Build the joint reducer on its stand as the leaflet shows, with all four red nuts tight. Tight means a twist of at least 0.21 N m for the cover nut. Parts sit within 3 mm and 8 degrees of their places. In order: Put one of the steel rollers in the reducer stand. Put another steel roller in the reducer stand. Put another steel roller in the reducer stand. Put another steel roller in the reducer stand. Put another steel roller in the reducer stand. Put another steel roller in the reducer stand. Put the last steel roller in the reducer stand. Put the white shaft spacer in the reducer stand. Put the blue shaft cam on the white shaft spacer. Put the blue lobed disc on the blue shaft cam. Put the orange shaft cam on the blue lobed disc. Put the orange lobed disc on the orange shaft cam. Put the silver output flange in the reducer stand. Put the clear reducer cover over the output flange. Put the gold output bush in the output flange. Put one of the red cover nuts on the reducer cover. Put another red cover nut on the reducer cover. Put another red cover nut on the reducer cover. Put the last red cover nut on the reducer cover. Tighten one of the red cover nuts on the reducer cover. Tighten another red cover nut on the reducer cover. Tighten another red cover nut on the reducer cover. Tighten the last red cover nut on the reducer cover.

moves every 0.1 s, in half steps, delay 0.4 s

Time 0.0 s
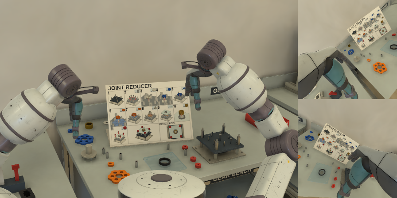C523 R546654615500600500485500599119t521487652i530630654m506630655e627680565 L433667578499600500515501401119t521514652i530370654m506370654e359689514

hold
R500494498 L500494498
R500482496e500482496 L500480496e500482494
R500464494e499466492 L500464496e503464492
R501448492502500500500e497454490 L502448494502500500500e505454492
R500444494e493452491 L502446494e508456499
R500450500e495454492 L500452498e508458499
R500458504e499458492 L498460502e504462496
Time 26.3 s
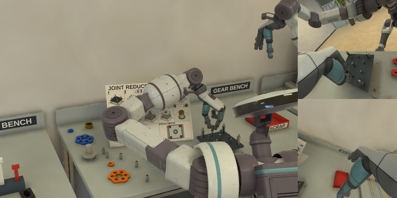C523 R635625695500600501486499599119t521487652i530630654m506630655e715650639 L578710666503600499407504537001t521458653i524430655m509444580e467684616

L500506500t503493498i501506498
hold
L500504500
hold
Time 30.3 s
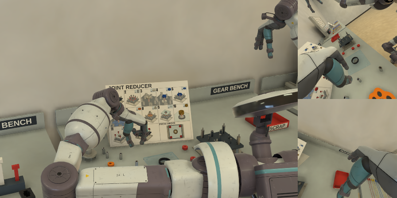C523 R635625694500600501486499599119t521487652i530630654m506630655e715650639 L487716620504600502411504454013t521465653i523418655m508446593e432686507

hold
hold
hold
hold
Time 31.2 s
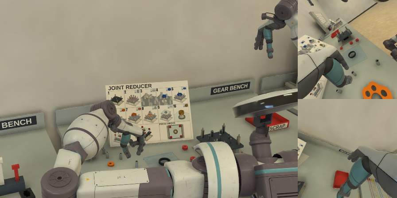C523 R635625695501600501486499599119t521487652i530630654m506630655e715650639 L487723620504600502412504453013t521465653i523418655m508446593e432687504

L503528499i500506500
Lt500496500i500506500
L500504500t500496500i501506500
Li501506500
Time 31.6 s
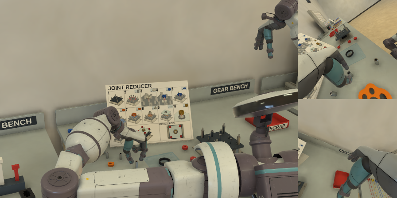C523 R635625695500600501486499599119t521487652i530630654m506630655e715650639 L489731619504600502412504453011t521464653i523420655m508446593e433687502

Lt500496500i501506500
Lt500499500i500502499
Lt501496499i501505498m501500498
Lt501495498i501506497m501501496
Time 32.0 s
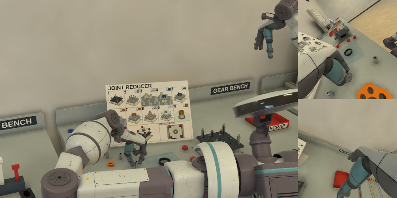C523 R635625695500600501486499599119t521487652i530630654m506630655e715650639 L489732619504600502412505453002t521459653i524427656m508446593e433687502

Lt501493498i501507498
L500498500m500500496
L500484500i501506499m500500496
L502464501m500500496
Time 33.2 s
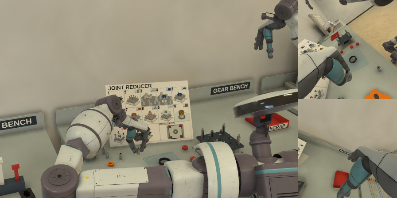C523 R635625695501600501486499599119t521487652i530630654m506630655e715650639 L494711621504600502410505456001t522459653i525429655m509446582e431686510

L620490547500510500500e508484626
L620494545500512500500e516484628
L620494547501512498500e524486629
L621492548501512498500e529486628
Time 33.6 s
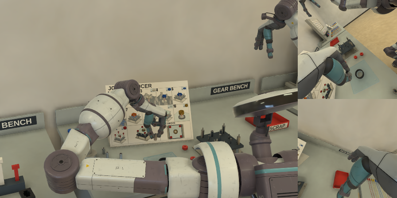C523 R635625695501600501486499599119t521487652i530630654m506630655e715650639 L516701630503600502407504462001t522459653i525429655m509445582e430685535

L620492547503510499500e540486628
L621492548503510499500e551480629
L620494545503510499500e556482623
L620494547501512498500e564480620
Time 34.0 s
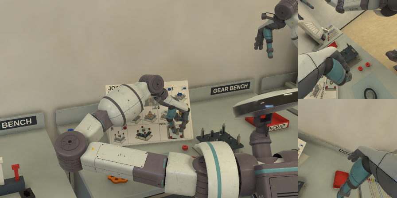C523 R635625695501600501486499599119t521487652i530630654m506630655e715651639 L544699640503600501404503471001t522459653i525429655m509445582e435681562

L620494547501510498500e571478614
L620496547503510499500e579482612
L618504546503508499500e580486601
L611516542503508499500e579492589
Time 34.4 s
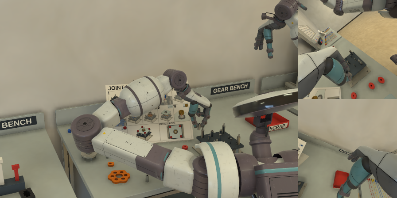C523 R635625695501600501486499599119t521487652i530630654m506630655e715650639 L565698648503600501403503478001t522459653i525429655m509445582e446677589

L586538533503506499500e560506565
L558556523501504498500e537526542
L526552515e514526518
L506542505
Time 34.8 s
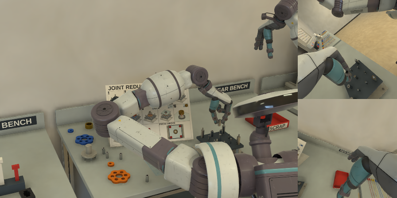C523 R635625695501600501486499599119t521487652i530630654m506630655e715650639 L590698658502600501401502484001t522459653i525429655m509445582e463673610

L498520499503500499500t501495499i500505498
L498512499
Lt501496499i500504499m500500501
L499504502i500503499m500500502
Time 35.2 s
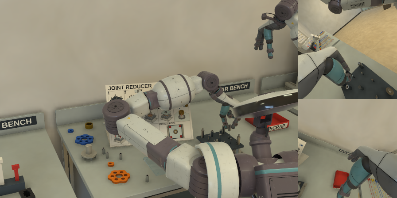C523 R635625695500600501486499599119t521487652i530630654m506630655e715650639 L598708661503600501401503486001t522459653i525429655m509445582e469677616

Lm500500503
hold
hold
hold
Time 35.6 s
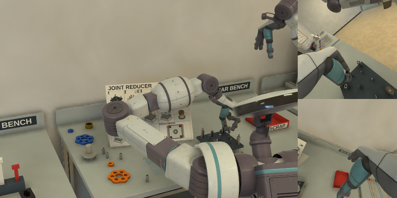C523 R635625695500600501486499599119t521487652i530630654m506630655e715650639 L598710661503600501401503486002t522459653i524428655m509445582e468678616

L501500498500500496500
L502500496500500491500
L501504498
hold
L500506500
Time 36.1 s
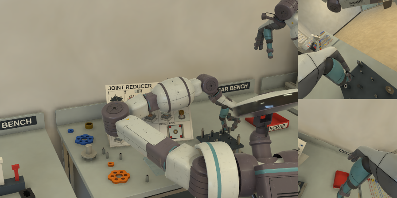C523 R635625695500600501486499599119t521487652i530630654m506630655e715650639 L597710661503600501401503486002t522459653i524428655m509445585e468679616

L501506498
L501506498
L500506500
L500506500
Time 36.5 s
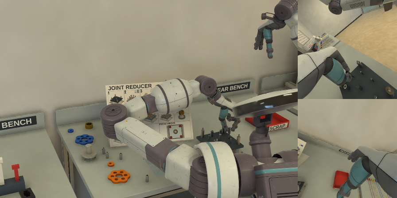C523 R635625695501600501486499599119t521487652i530630654m506630655e715650639 L598710661507600501401507486002t522459653i524428655m509445585e467681615

L500504500
L500502500
L500502500
L500502500
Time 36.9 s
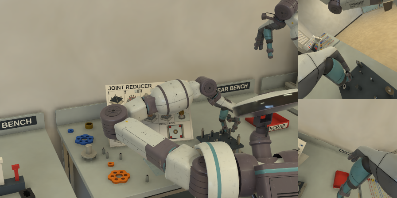C523 R635625695500600501486499599119t521487652i530630654m506630655e715650639 L598712660507600501401507486002t522459653i524428655m509445585e467682615

hold
hold
L500510500
L500520500
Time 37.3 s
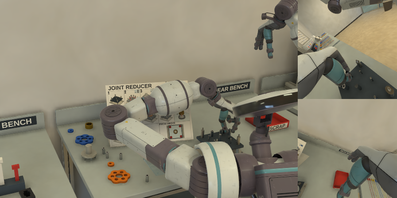C523 R635625695500600501486499599119t521487652i530630654m506630655e715650639 L598712660507600501401507486002t522459653i524428655m509445585e467682615

L500524500i501505499
L499520502t501497499i501504499e495502496
Lt500499500i500501500e495496496
L500504500500498500500t500501500i500499500
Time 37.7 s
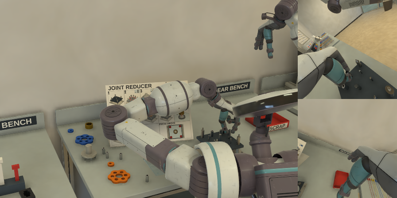C523 R635625695500600501486499599119t521487652i530630654m506630655e715650639 L598714660507600501401507486002t522459653i524428655m509445585e466683615

hold
L500498500500500500500t500501500i500499500
L498494499500502500500t500501500i500499500
L498488499t500503500i499497500
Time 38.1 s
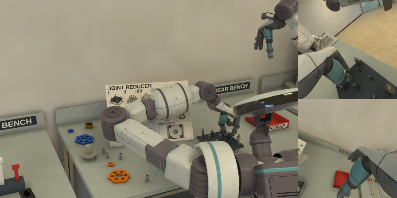C523 R635625695501600501486499599119t521487652i530630654m506630655e715650639 L598717660507600501401507486003t522459653i524427655m509445585e466683614

L498472499t500506500i499492499m500500502
L492456498m500500503
L463444493500496500500t500502500
L431444487500492500500m500500503e456480452
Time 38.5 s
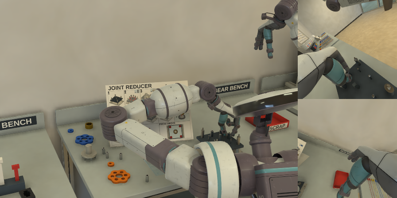C523 R635625695501600501486499599119t521487652i530630654m506630655e715650639 L598715660507600501401507486007t522462653i524425655m509445585e466683614

L396462481500490500500m500500503e433488423
L374482475497488501500e419500401
L364496474497486501500m500500503e420512390
L364504474499486502500e425514384
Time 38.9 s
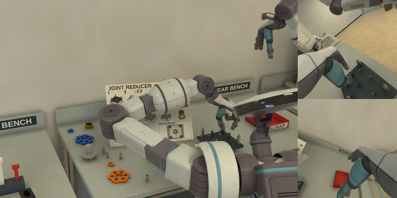C523 R636625695500600501486499599119t521487652i530630654m506630655e715650639 L591706659507600502402507483013t521465653i523419654m509445588e462679609

L366508475499486502500m499500502e433514381
L366506475499484502500e441514378
L365508472499482502500m500500501e452512379
L363506471498482504500
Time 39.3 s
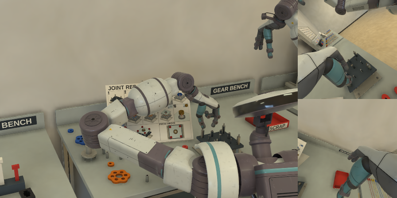C523 R635625695500600501486499599119t521487652i530630654m506630655e715650639 L561704653507600502404507473013t522465653i523418655m509446592e445681587

L364506474496482503500
L364506474497484501500
L366506475499484502500
L364506474498482504500
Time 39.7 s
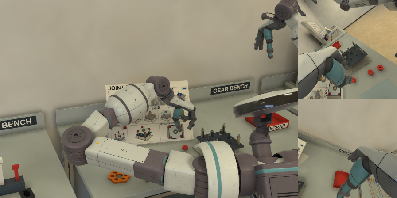C523 R635625695500600501486499599119t521487652i530630654m506630655e715650639 L536705648506600503408506463013t522465653i523418655m509446593e434684561

L364506474498482504500
L364508474499484502500
L366512475499486502500
L370520475499488502500
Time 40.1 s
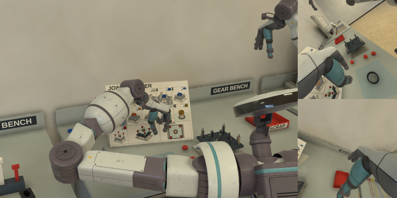C523 R635625695500600501486499599119t521487652i530630654m506630655e715650639 L505706642505600503414506450013t522465653i523418655m509446593e430686538

L386540478498488504500
L410556483498490504500e504504451
L447564490499494502500e502508468
L477558498e501506480
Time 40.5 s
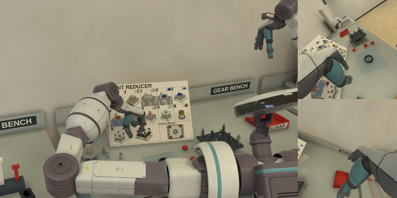C523 R635625695500600501486499599119t521487652i530630654m506630655e715650639 L477709637505600503419506442013t522465653i523418655m509446593e430686520

L496534500e500500496
L500512500e499500497
hold
hold
